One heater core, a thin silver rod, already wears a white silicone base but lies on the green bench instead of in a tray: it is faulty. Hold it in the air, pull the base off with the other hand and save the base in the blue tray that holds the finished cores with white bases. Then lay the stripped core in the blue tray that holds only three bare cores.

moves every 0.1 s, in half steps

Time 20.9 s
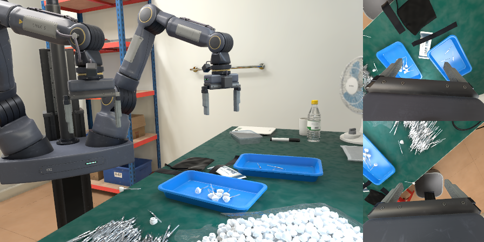C510 R440539439500600500409500459110e368457462 L532540499500600500591500541110e474453542

R498498501500500500460 L498498501500500500460
R496502501499494496460 L487502498500508500460
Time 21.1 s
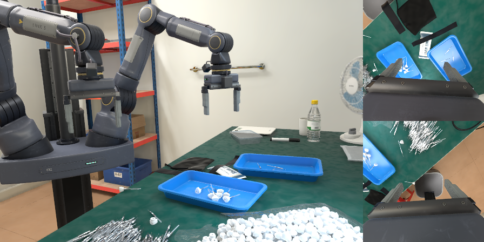C510 R440539439500600500409500459110e368457462 L532540499500600500591500541110e474453542

R494506502497484491460 L470508493500520500460
R490514501494472483500 L444518483500536500500
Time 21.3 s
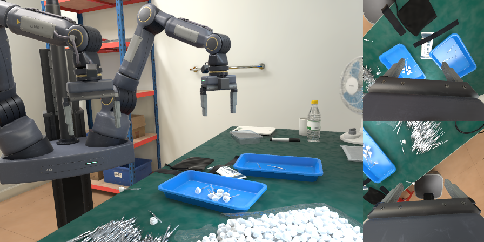C510 R440540439504600499412503452105e367457462 L529542498500600500595500532091e473453543

R488520502492462475500 L417528473500550500460
R487526504490456472460 L400534466500560500460
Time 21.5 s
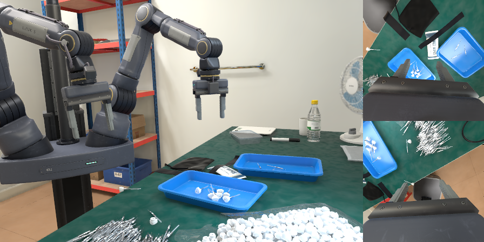C510 R439542439514599497421509440076e362456461 L520545494500600500599500513063e471452544

R487526504490452470460 L396536466499564498464
R487526506490452470468 L398536467500562500500
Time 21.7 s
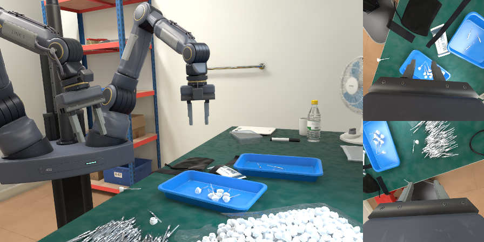C510 R438545439525597497434515427047e356455460 L509549491501600500600500490035e469451545

R487526506492454469500 L398536467500562500500
R487524506492454469500 L398536467498562501500
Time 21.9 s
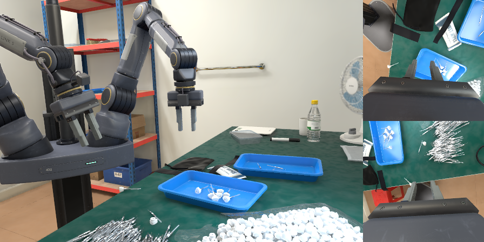C510 R437548440536593499448519416037e351455459 L499553487500600500595500468034e469451545

R487524506490452470500 L396536466498562501500
R486526509490452470500 L396536467500564500500
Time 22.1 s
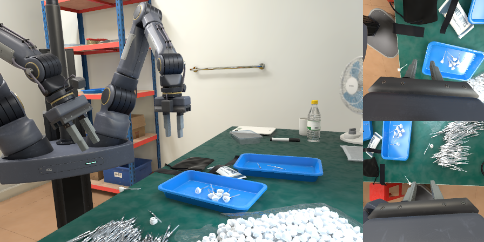C510 R435551441545589502466520408037e345457456 L488557484500600500586499448034e469451544

R486526509490452470500 L398536467500562500500
R484526510490452470500 L396538467501562502500
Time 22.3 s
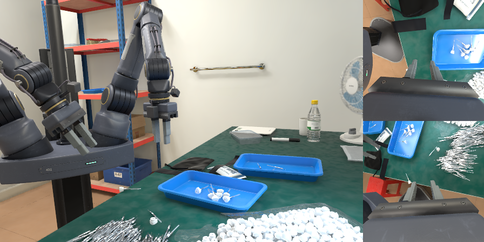C510 R434553442554584508484519403037e340460451 L478561480501600500572500430034e470451541

R484524510490452470500 L398540467501562502500
R485524511490452470500 L401544468500564500500
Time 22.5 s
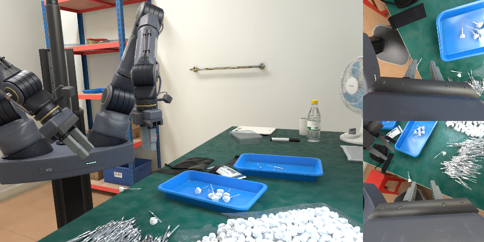C510 R433556443561578515502517401037e334466444 L468565476500600500554500416034e472452535

R483524512490452470500 L405552469498564501500
R483522512490452470500 L422560476498554501500
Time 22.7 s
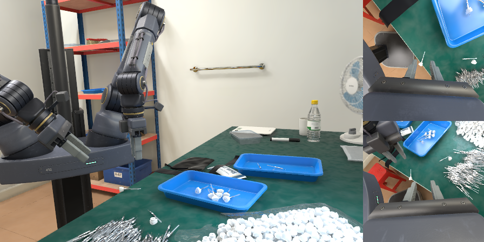C510 R431559444565572523521512403037e327474437 L458571473500600500534500406034e473454527

R484520510490452470500 L444564483500542500500
R490514508491458473500 L470554491500524500500
